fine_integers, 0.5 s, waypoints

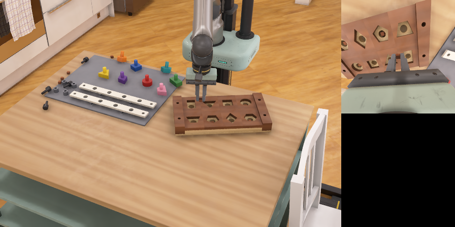R 534 169 93, 0 0 -100, 35 -94 0, 12. Camera 1871 695 1098, -72 -35 -60, -43 90 -1
53419,16908,9349,-30900,-5608,9,1223

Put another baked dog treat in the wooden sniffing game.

53786,27733,8096,-30514,-7247,-8,945
